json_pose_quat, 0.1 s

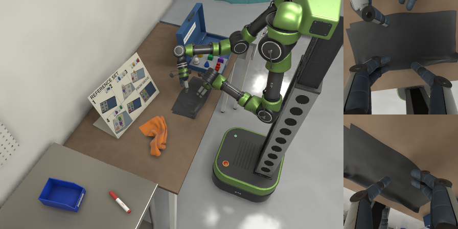R 520 73 62, -13 3 -99, 60 -79 -10, 44, tips 0 -31 146, 12 30 146, -12 30 147. L 402 81 74, 32 -1 -95, -24 -97 -7, 44, tips 0 31 145, 12 -30 146, -12 -30 146. Base. Camera 96 1241 1363, 25 -57 -78, -92 -40 -1
{"right": {"position": [0.520, 0.073, 0.062], "rotation": [0.035, -0.945, -0.320, 0.055], "gripper": 0.044, "thumb": [0.000, -0.031, 0.146], "index": [0.012, 0.030, 0.146], "middle": [-0.012, 0.030, 0.147]}, "left": {"position": [0.402, 0.081, 0.074], "rotation": [0.016, -0.979, 0.127, -0.160], "gripper": 0.044, "thumb": [0.000, 0.031, 0.145], "index": [0.012, -0.030, 0.146], "middle": [-0.012, -0.030, 0.146]}, "base": [0.000, 0.000, 0.000]}

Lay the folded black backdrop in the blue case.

{"right": {"position": [0.511, 0.071, 0.068], "rotation": [0.025, -0.979, -0.177, 0.096]}, "left": {"position": [0.402, 0.072, 0.075], "rotation": [0.000, -0.989, 0.024, -0.145]}}
